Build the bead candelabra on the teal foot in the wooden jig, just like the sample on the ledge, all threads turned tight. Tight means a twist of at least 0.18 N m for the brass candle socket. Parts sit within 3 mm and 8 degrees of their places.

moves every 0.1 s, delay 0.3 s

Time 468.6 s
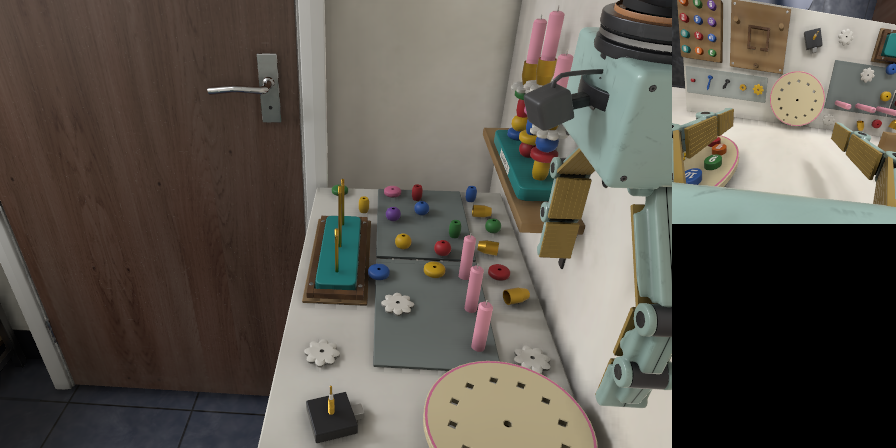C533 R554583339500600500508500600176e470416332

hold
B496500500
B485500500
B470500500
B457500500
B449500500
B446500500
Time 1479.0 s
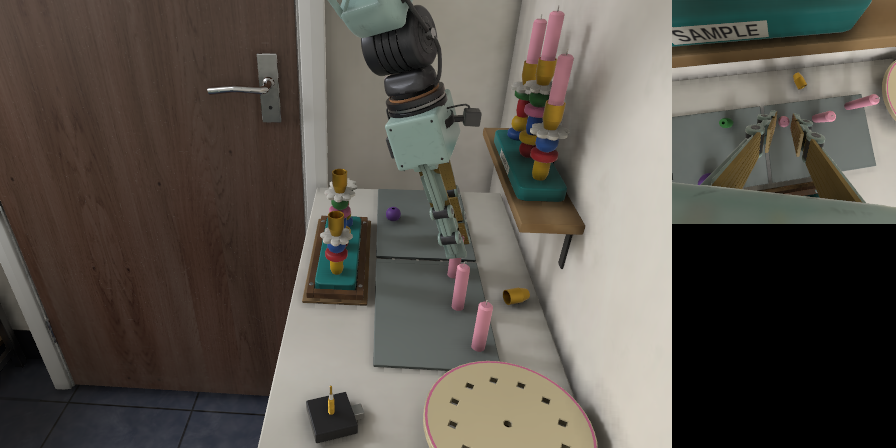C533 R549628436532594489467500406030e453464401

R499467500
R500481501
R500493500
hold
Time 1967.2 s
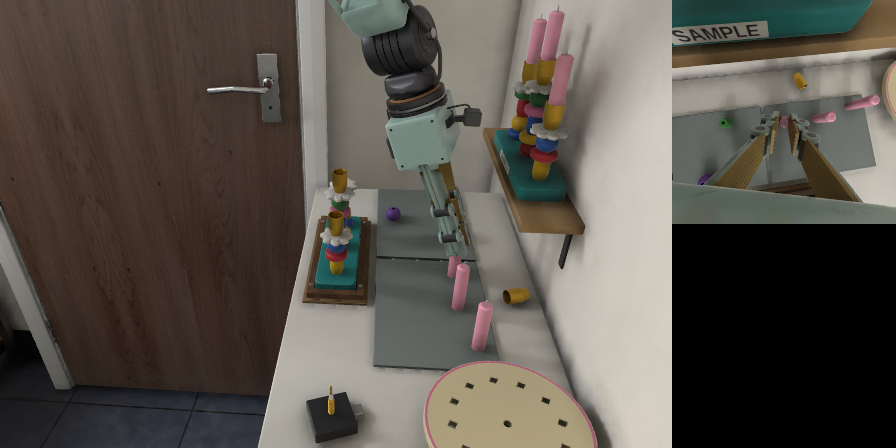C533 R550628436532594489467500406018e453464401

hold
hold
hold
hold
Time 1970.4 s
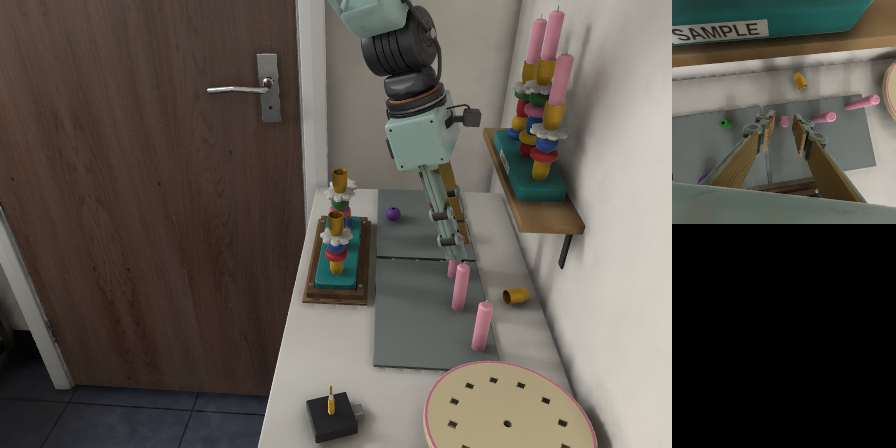C533 R549628436532594488467500406032e453464401

hold
R500500500500500500493
R500500500500500500504
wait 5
R500491500
R500484500
R500489500
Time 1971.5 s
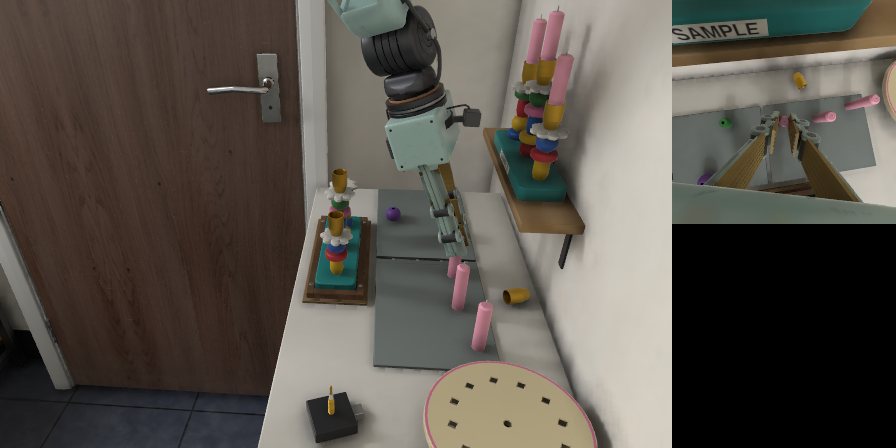C533 R549628436532594488467500406018e453464401

R501504500
R501512500
R500510500
R500506501
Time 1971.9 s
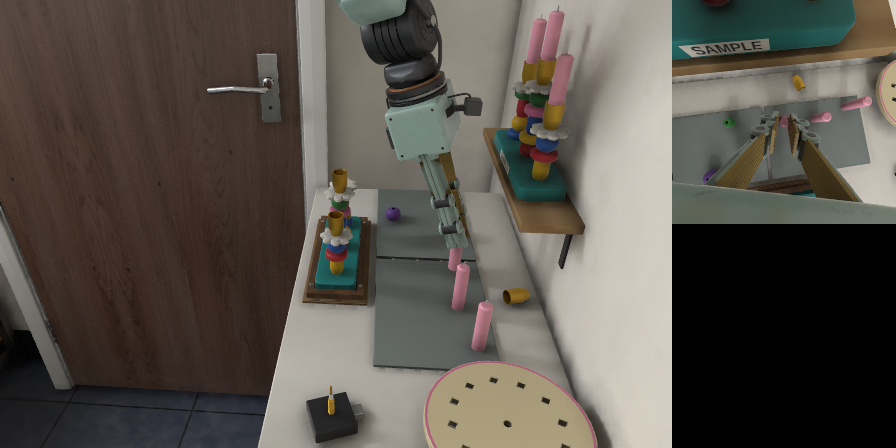C533 R549625436532594488467500406018e452462401

hold
hold
hold
R500500500500500500511
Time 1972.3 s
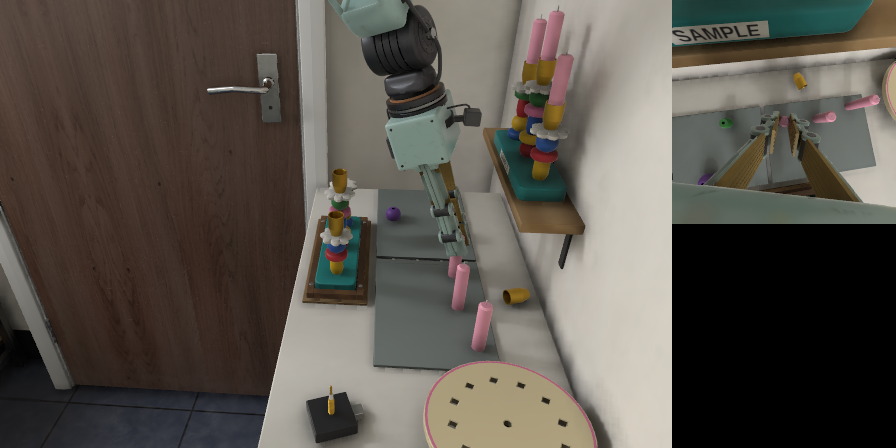C533 R550628436532594488467500406018e453464401

hold
hold
hold
hold
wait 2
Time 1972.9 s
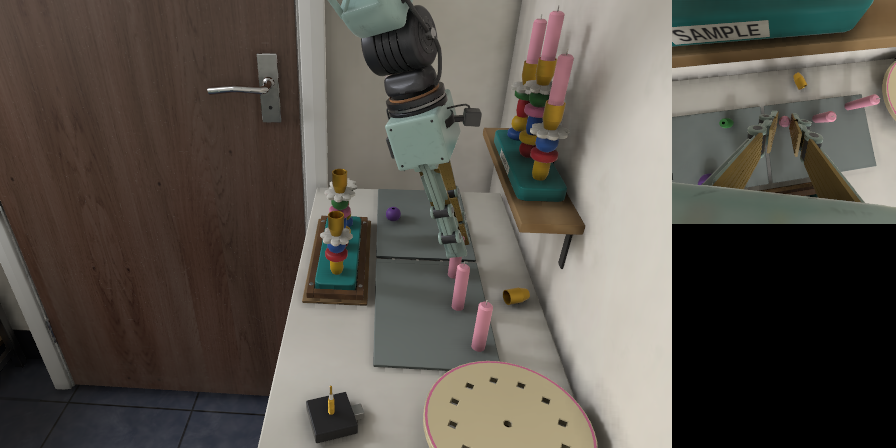C533 R550628436532594488467500406030e453464401

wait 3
R500483499
R500467499500500500506
R499466500
R500481500
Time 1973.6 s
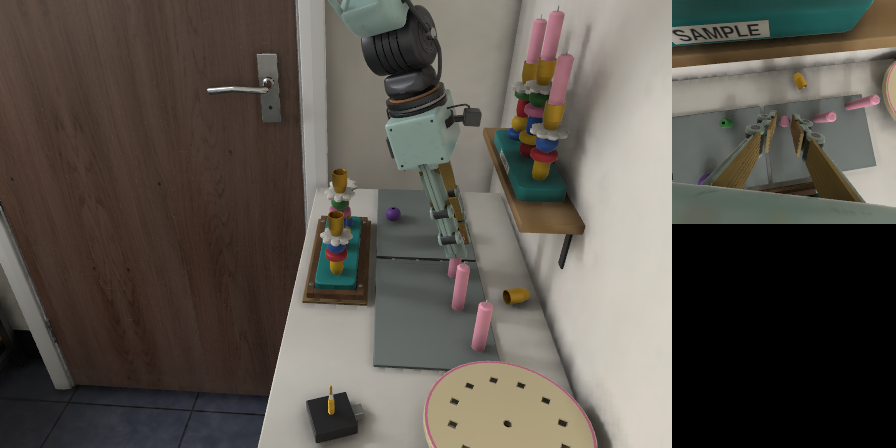C533 R550626436533594488467500406030e452462401

R500493500
hold
hold
hold
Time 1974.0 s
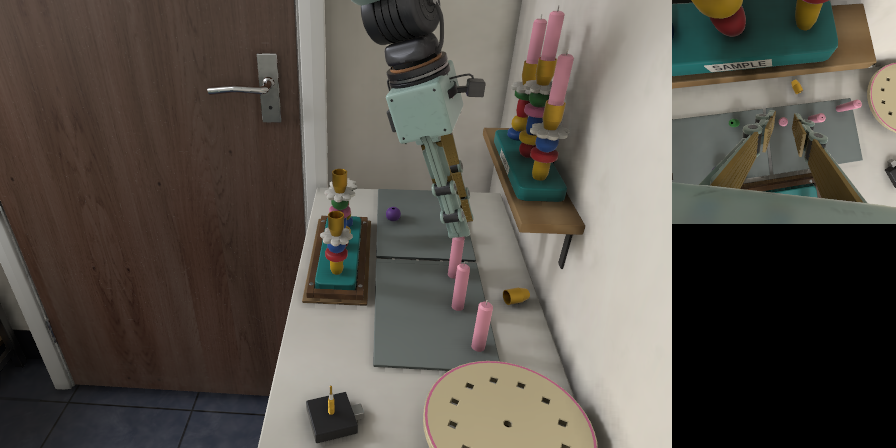C533 R549615436532594489467500406036e449456399

hold
R500500500
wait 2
R500516500
R500530500
R501533500
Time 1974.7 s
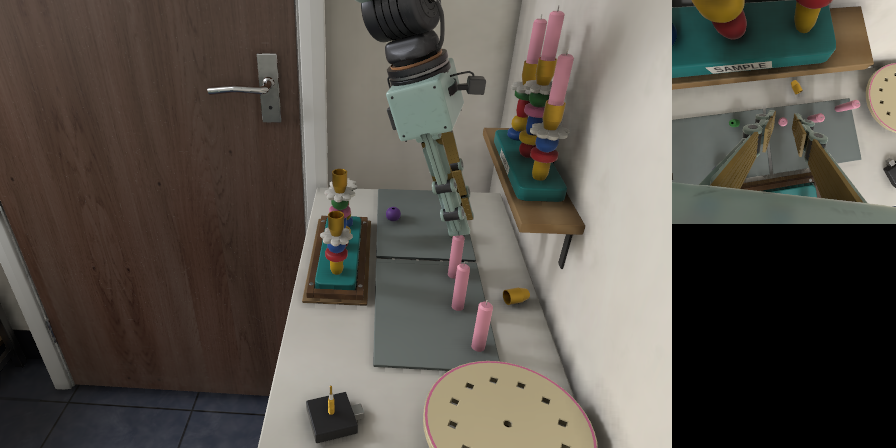C533 R549616436532594488467500406036e449456399

R500522500
R500510500
hold
hold
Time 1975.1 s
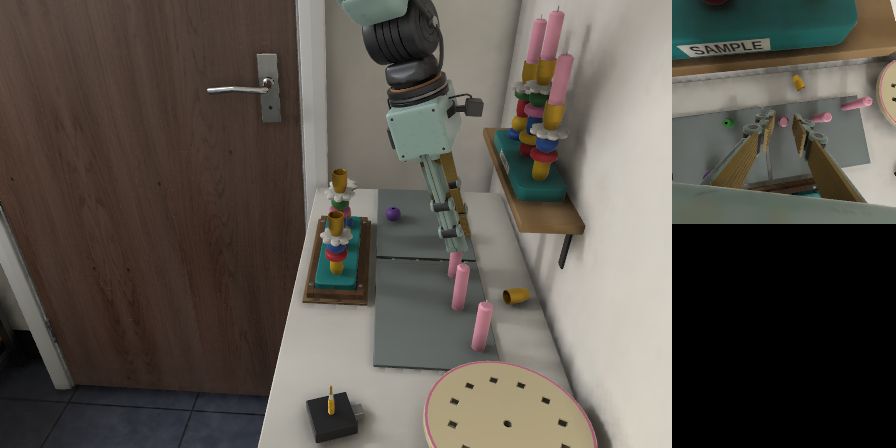C533 R550626436532594488467499406036e452463401

R500499500501500500478
hold
hold
hold
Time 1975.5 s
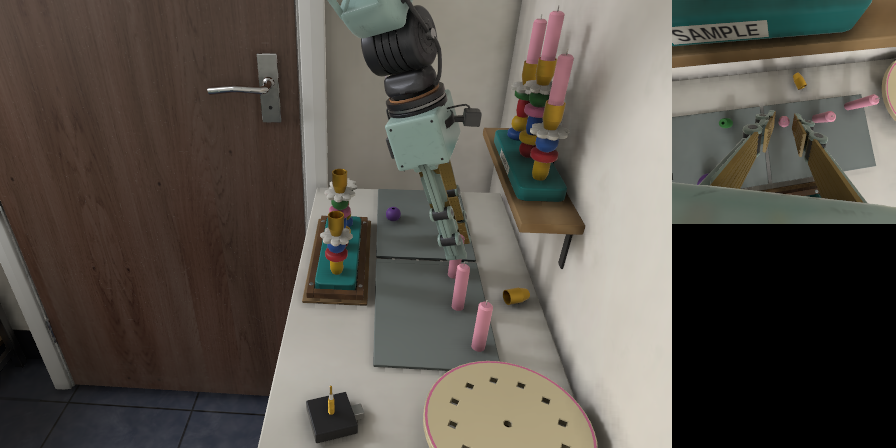C533 R550628436532594489467500406035e453464401

hold
hold
R500501500500500500493
R500501500500500500504
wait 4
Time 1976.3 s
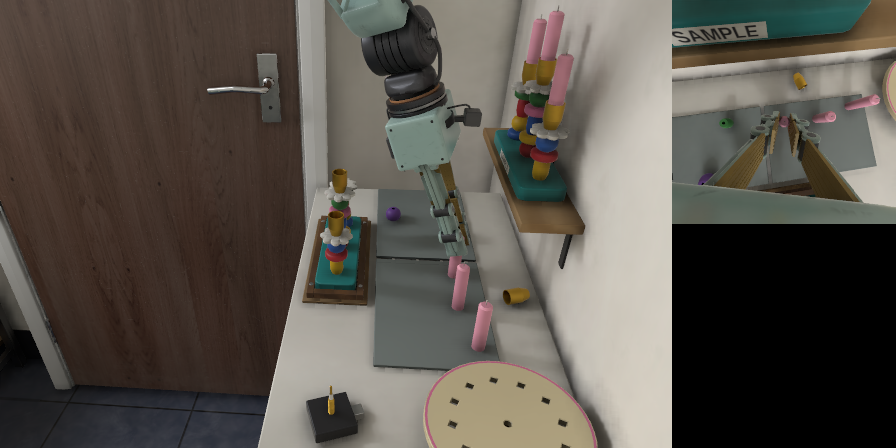C533 R550628436532594489467500406018e453464401

hold
R500491500
R500484500
R499490500
R500504500
R501511500
R500509500
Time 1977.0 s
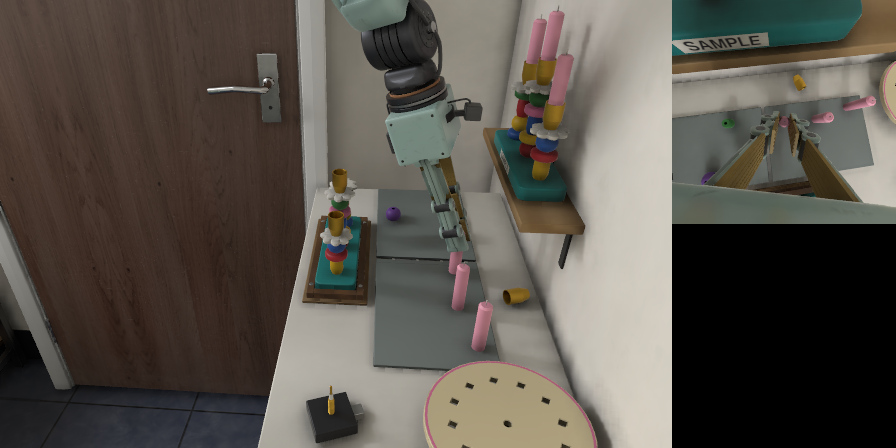C533 R549624436533594489467501406018e451461400

R500506500
hold
hold
R500500500
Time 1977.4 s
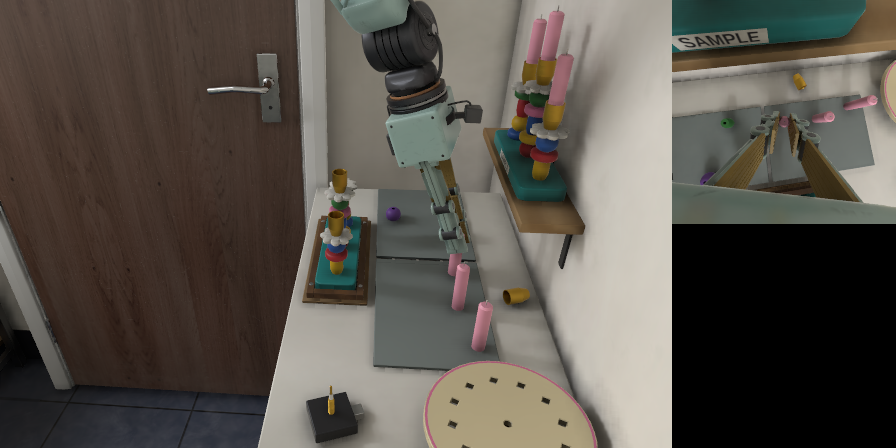C533 R549627436532594489467500406018e453463401

R500501500500500500511
hold
hold
hold
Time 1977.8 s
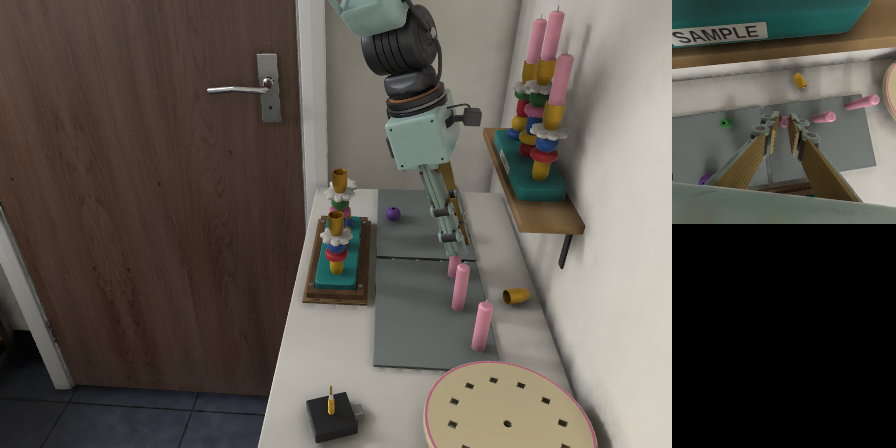C533 R550628436532594489467500406019e453464401

hold
hold
hold
hold
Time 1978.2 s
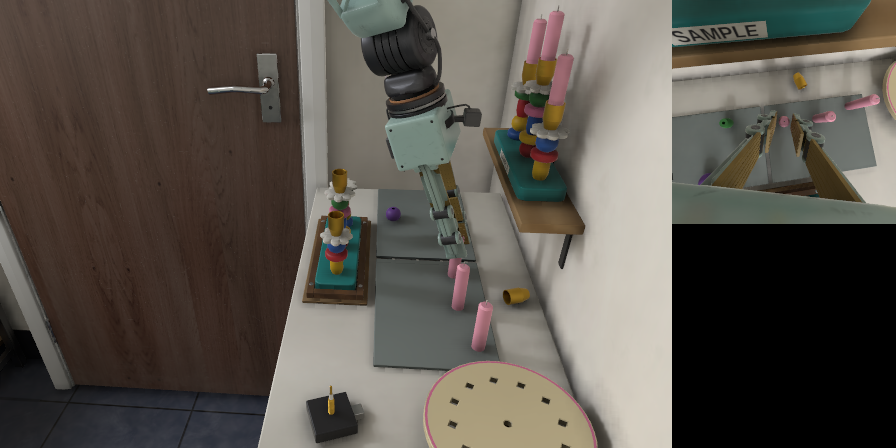C533 R550628436533594489467501406030e453464401

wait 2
R500483500
R500468500500500500506
R499467500
R500481500499500501500
R500493500
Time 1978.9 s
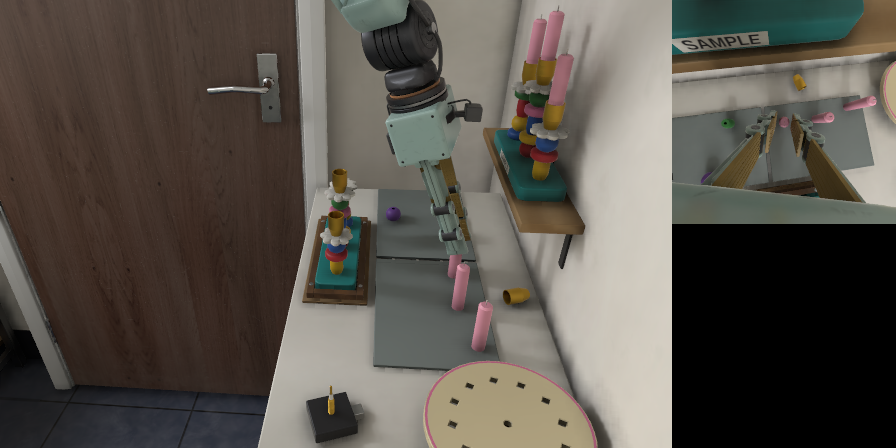C533 R549621436533594489467501406032e450459400

hold
hold
hold
hold
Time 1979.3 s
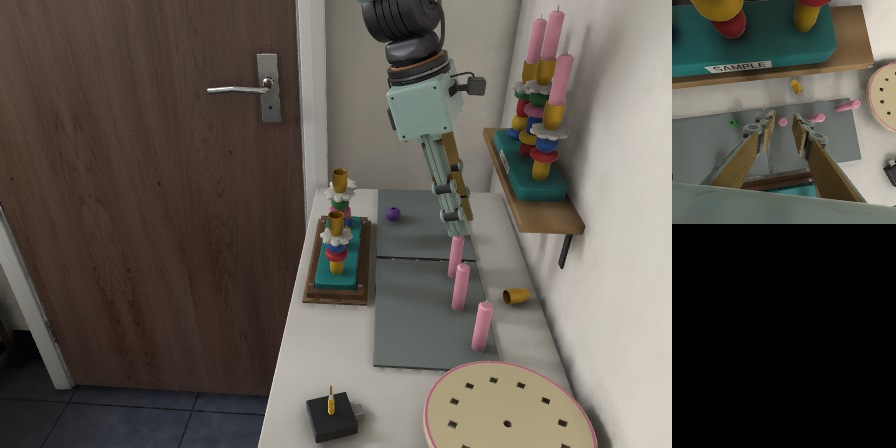C533 R549616436532594488467500406036e449456399

hold
R500515500
R501529500
R501533500
R500522500
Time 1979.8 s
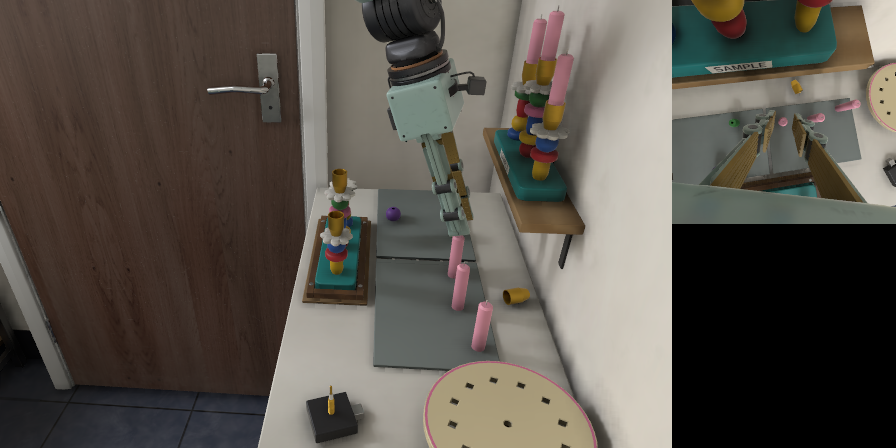C533 R549617436532594488467500406036e450458399

R500510500
hold
hold
R499499500501500500478
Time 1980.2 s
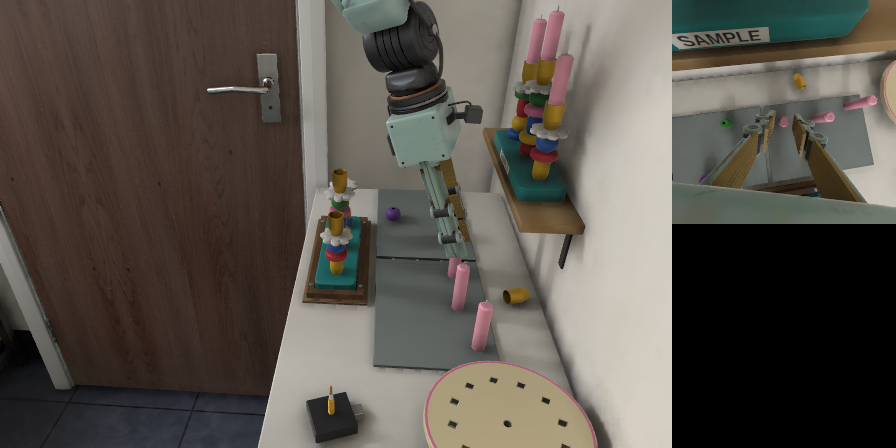C533 R550628436532594488467499406036e453464401

hold
R500500500
hold
hold
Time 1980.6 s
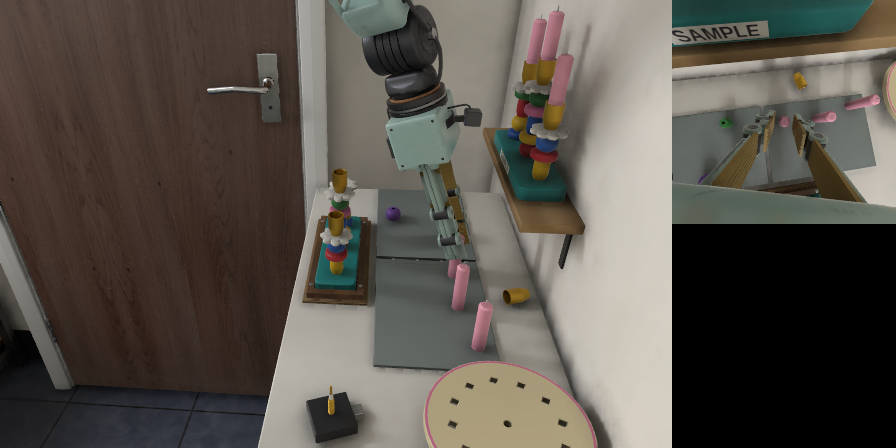C533 R549628436532594489467500406029e453464401

hold
hold
R500500500500500500493
R500500500500500500504
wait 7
R500491500
R500484500
R499490500
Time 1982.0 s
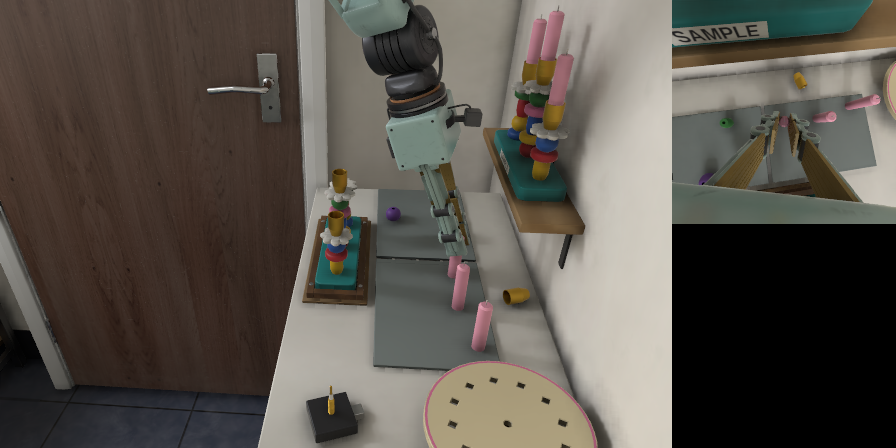C533 R550628436532594489467500406018e453464401

R500504500
R501512500
R500510500
R500506500
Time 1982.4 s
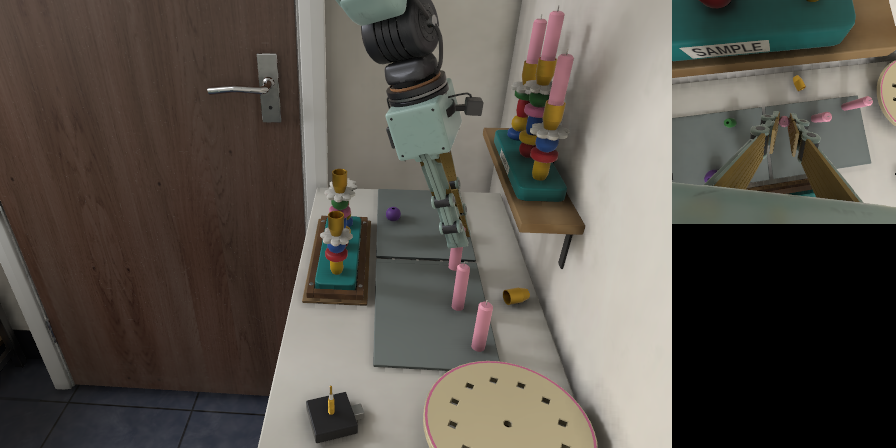C533 R549624436532594489467500406018e452462400

hold
hold
hold
R500501500500500500511
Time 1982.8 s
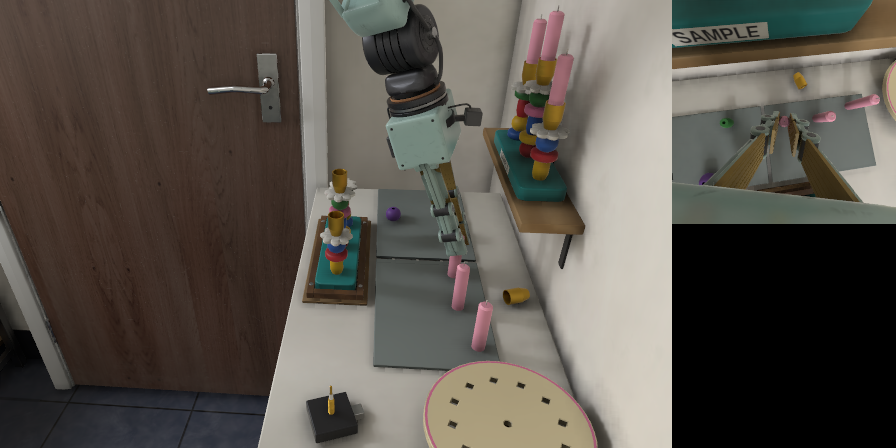C533 R550628436532594489467500406018e453464401

hold
R500500500
hold
hold
hold
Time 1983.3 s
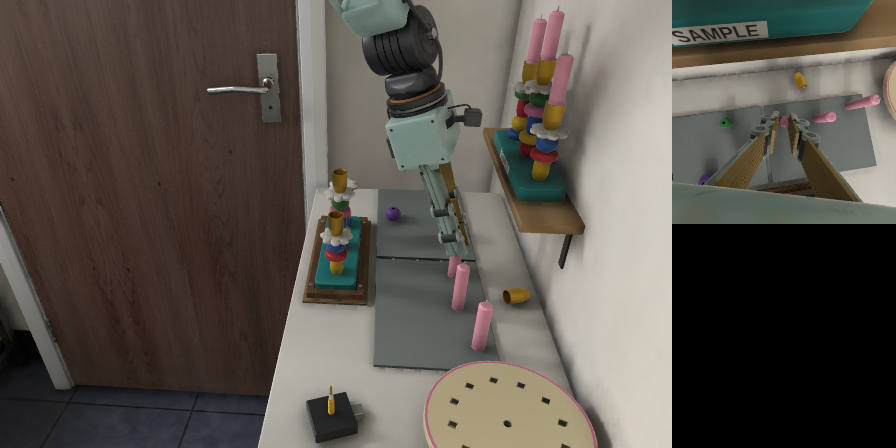C533 R550628436532594489467500406023e453464401

hold
hold
R500483500
R500468500499500500506
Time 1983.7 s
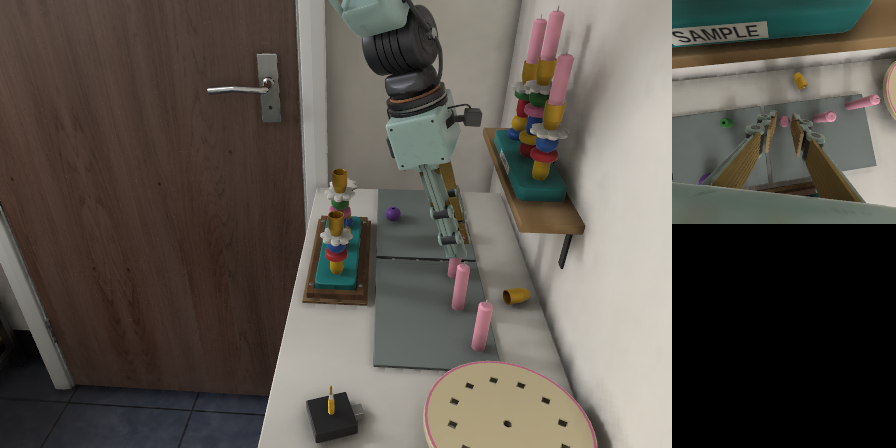C533 R550628436532594489467500406030e453464401

R499467500
R500481501
R500493500
hold
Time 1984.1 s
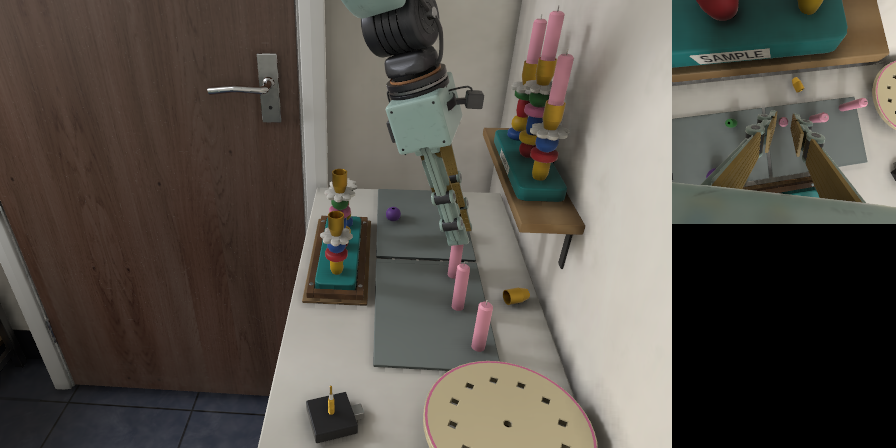C533 R549617436532594489467500406035e449458399

hold
hold
hold
hold
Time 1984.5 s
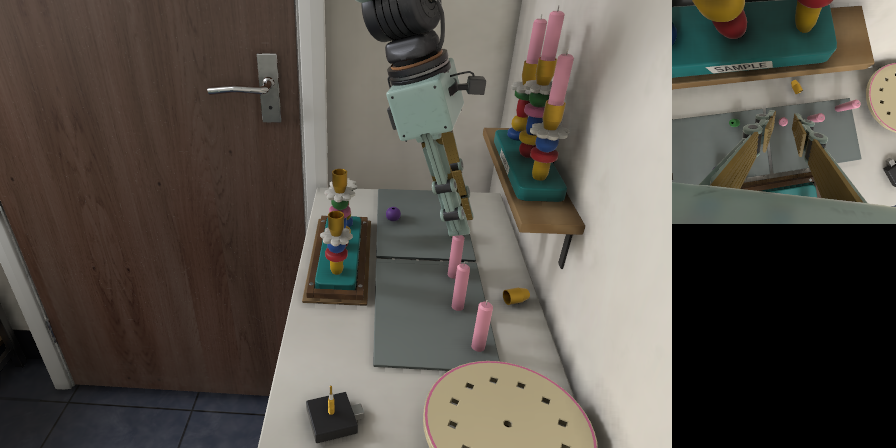C533 R549616436532594488467500406036e449457399

R500515500
R500529500
R501533500
R500523499
R500510500
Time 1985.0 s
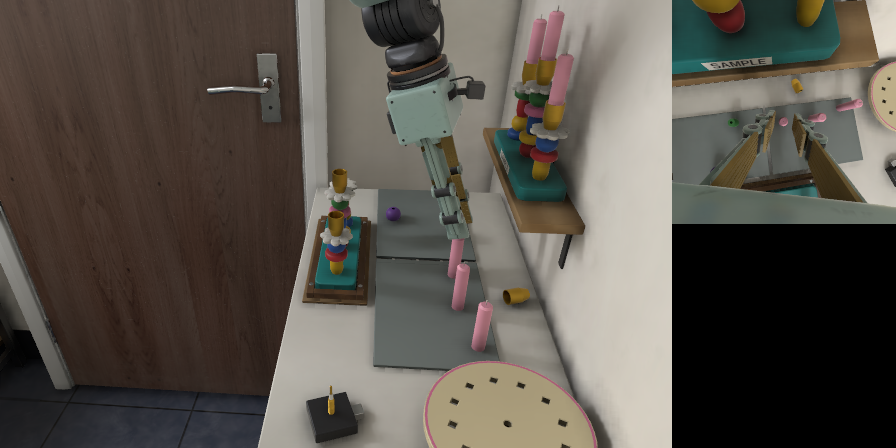C533 R550624436532594488467499406036e451460400

hold
hold
R500499500501500500478
hold
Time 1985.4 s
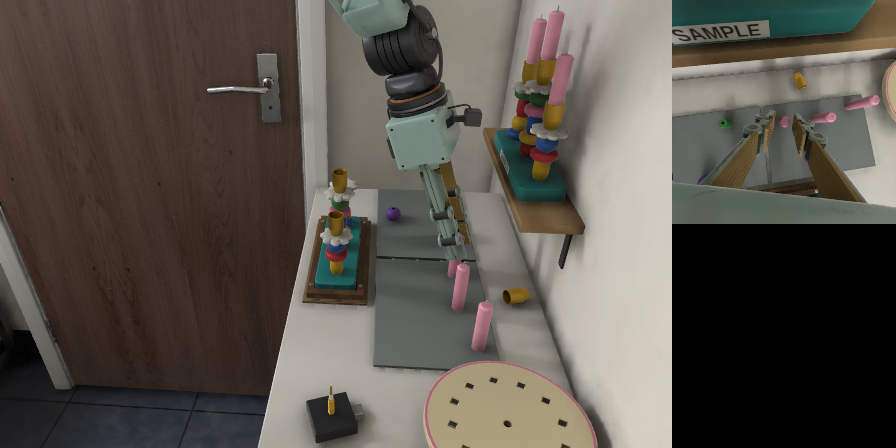C533 R550628436532594488467499406036e453464402

R500500499
hold
hold
hold
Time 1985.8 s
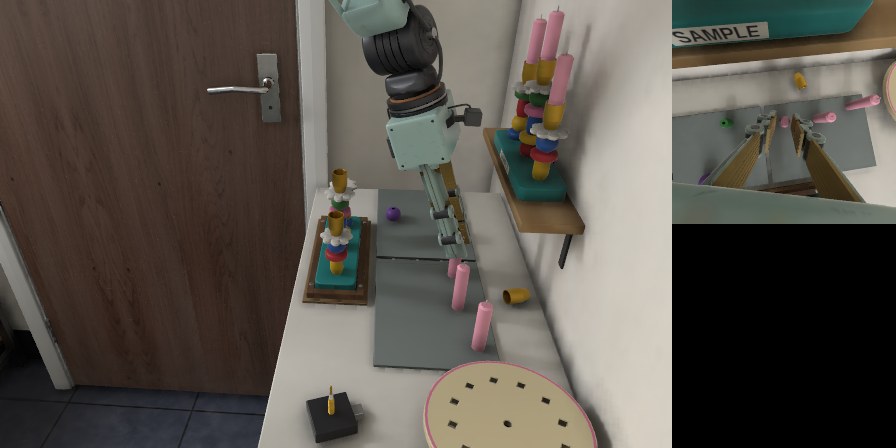C533 R550628436532594489467500406019e453464401

R500501500500500500493
R500501500500500500504
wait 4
R500491500
R500484500
R499490500
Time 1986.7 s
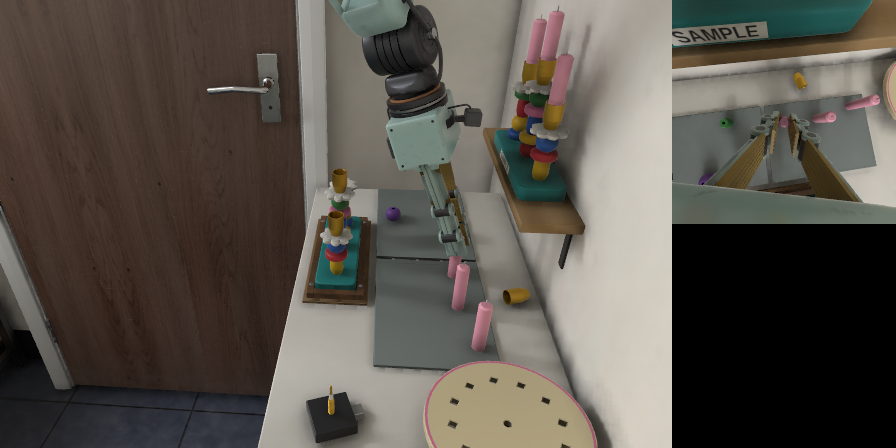C533 R550628436532594489467500406018e453464401

R500504500
R501512500
R500509500
R500506500
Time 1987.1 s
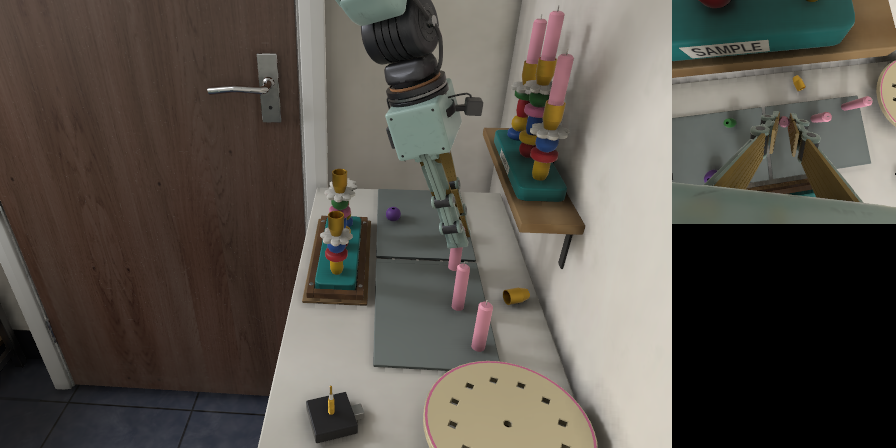C533 R549624436532594489467500406018e452462400

hold
hold
hold
R500500500500500500511
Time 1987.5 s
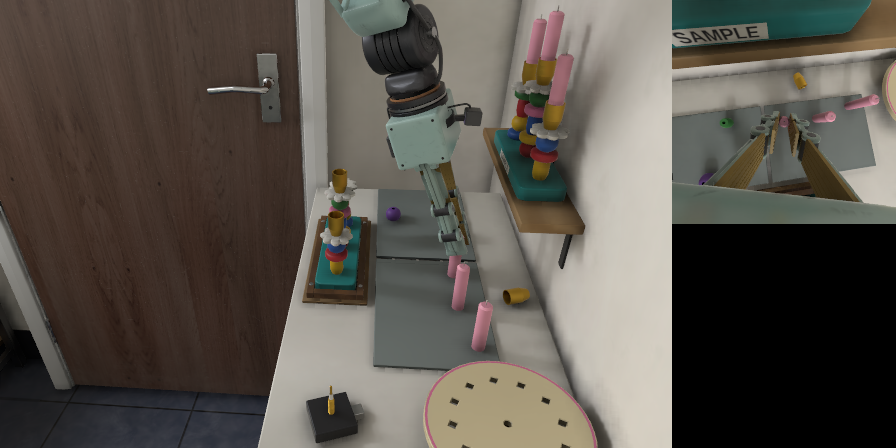C533 R549628436532594489467500406018e453464401

hold
hold
hold
hold
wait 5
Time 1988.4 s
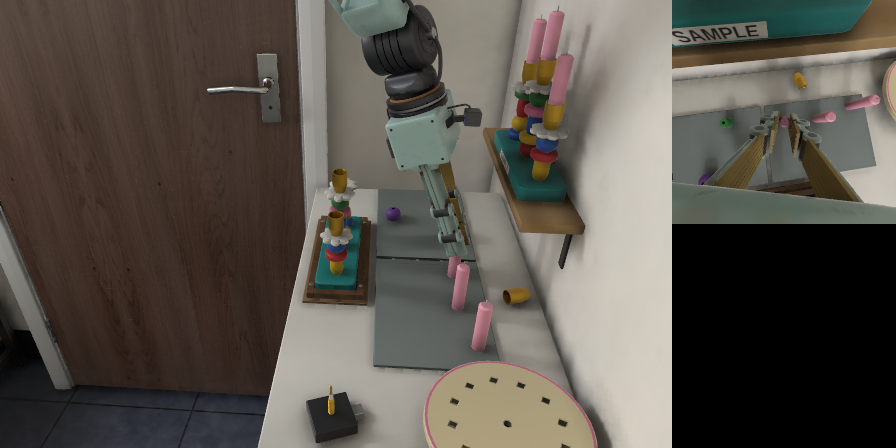C533 R549628436532594489467500406030e453464401

hold
hold
hold
R500483500
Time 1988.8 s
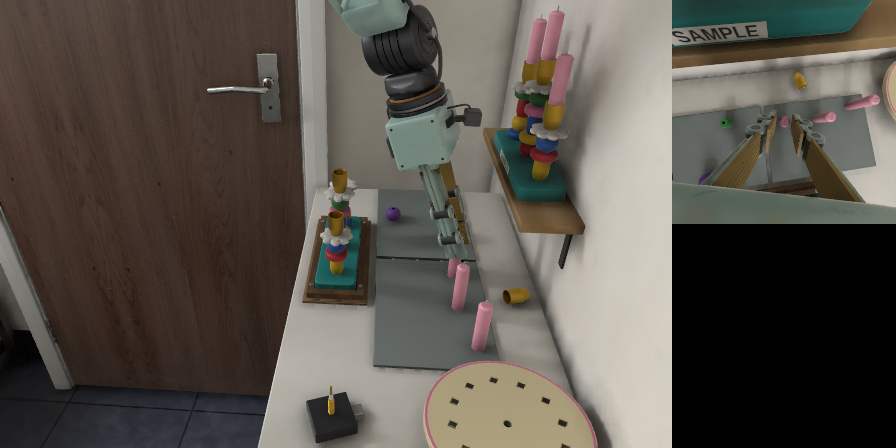C533 R549628436532594489467500406030e453464401

R500468500500500500506
R499467500
R500481501
R500493500
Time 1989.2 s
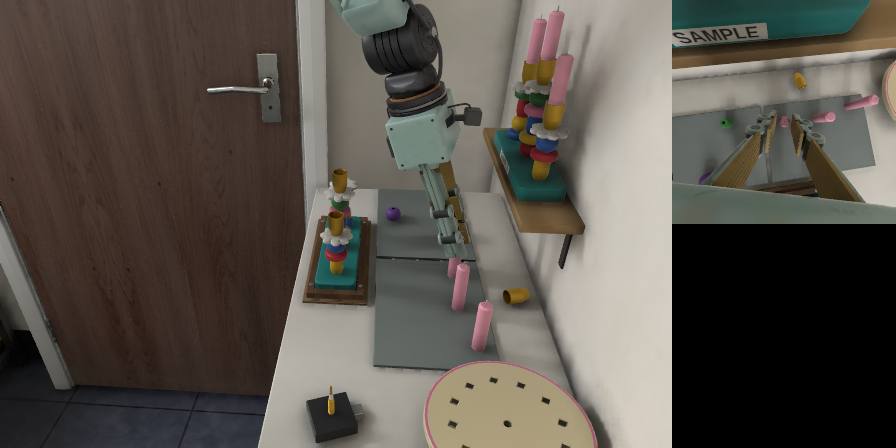C533 R550623436532594489467500406030e451459400

hold
hold
hold
hold
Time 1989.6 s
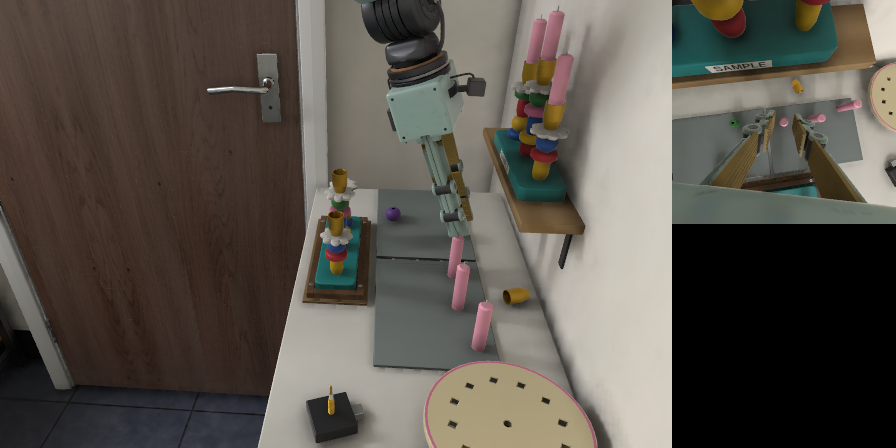C533 R549616436532594489467500406036e449456398

hold
R501515500
R501530500
R501533500
R499523500
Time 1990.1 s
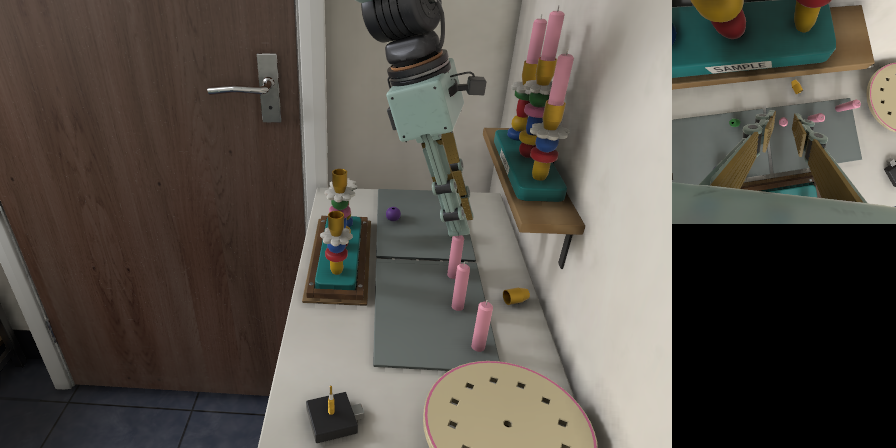C533 R549616436532594489467500406036e450457399

R499510500
R500504500500500500500
hold
R500499500500500500478
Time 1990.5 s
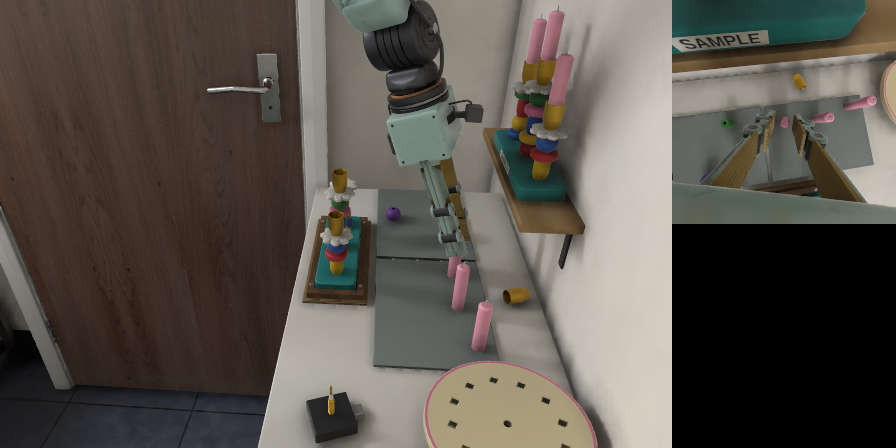C533 R549628436532594489467500406036e453464401

hold
hold
hold
hold
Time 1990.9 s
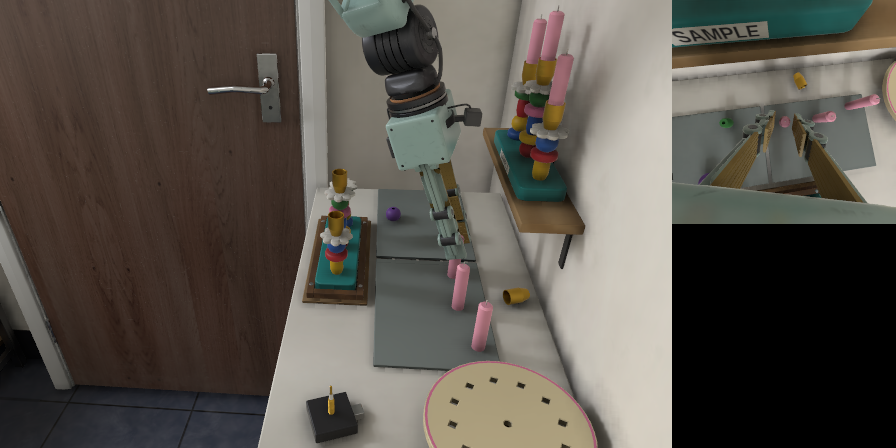C533 R550628436532594489467500406036e453464401

hold
hold
R500500500500500500493
R500500500500500500504
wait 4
R500491500
R500484500
R499490500
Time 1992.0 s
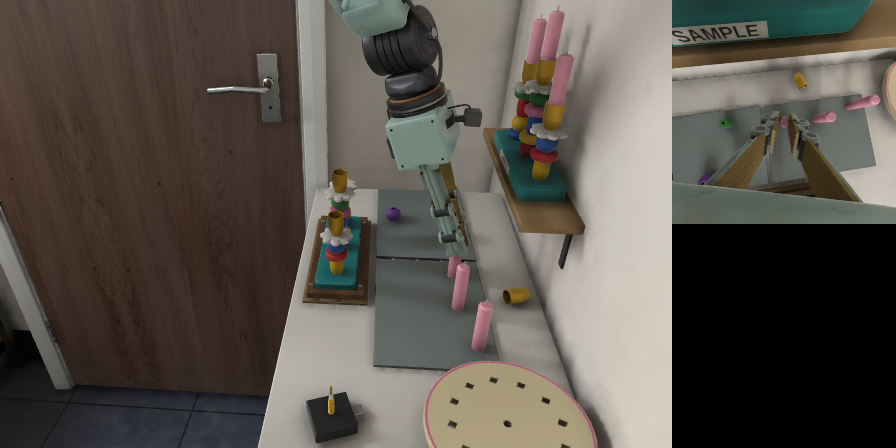C533 R550628436532594489467500406018e453464401

R501504500
R501512500
R500510500
R500506500
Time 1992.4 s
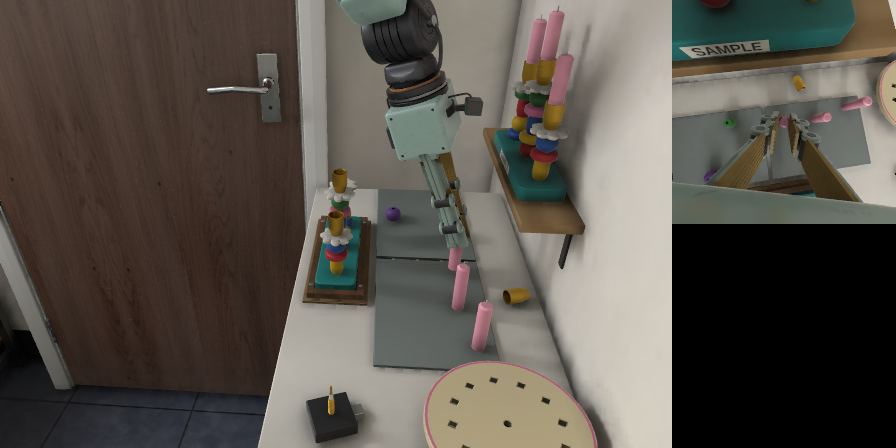C533 R549624436532594489467500406018e452462401

R500503500
hold
hold
R500500500500500500511
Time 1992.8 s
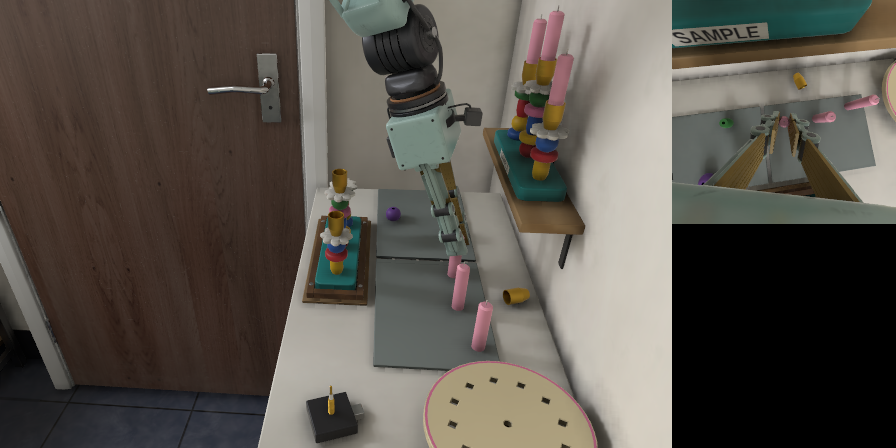C533 R550628436532594489467500406018e453464401

hold
hold
hold
hold
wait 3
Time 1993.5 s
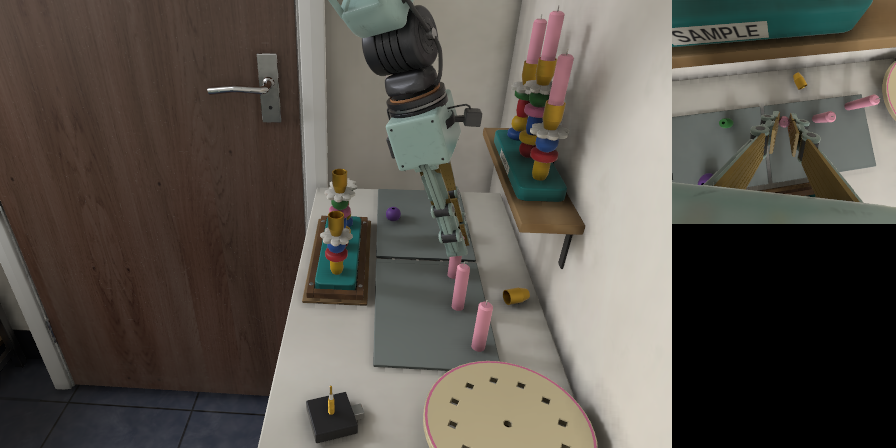C533 R550628436532594489467500406029e453464401

hold
hold
hold
hold
